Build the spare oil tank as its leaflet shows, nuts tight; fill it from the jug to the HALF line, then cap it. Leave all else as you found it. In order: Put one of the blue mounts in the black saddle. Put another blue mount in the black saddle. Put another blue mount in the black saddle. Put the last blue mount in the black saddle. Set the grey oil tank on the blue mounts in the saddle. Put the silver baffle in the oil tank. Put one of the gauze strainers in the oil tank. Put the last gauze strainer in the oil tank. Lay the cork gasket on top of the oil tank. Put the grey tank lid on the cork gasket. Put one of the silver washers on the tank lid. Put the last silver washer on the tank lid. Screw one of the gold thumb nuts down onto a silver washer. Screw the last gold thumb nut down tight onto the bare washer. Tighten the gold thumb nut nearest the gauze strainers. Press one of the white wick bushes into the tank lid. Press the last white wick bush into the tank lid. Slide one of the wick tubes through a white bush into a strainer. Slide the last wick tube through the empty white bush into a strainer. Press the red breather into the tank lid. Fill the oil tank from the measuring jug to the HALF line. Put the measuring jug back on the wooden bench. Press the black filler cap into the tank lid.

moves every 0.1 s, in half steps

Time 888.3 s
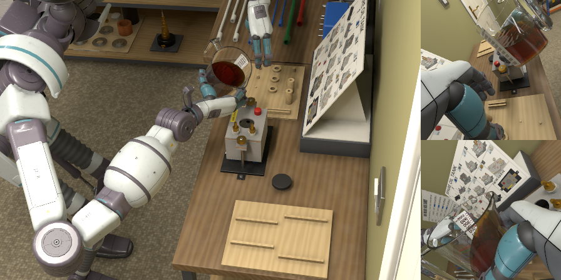C543 R484796623505499600591542496099t518496653i529616656m506615654e385806483 L513800658500600500478500597064t521484653i534400655m509400655e451742779

R493516506e496506501
R498508500e498502500
R500504500500500500500
hold
hold
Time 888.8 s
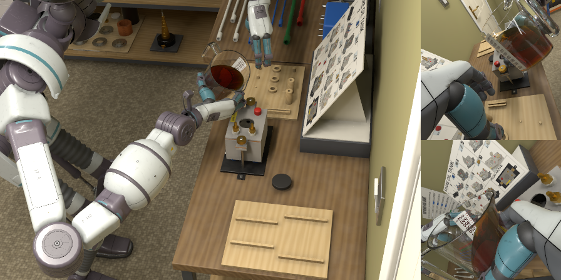C543 R484799624504499600591542497099t518496653i529616656m506615654e385808483 L513800658500600500478500597064t521484653i534400655m509400655e451742779

hold
hold
hold
hold
hold
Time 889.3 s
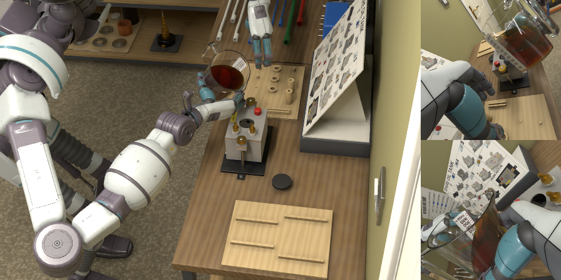C543 R484799624504499600591542497099t518496653i529616656m506615654e385808483 L513800658500600500478500597064t521484653i534400655m509400655e451742779

hold
hold
hold
R495498497501498504500
R491500496503496505500
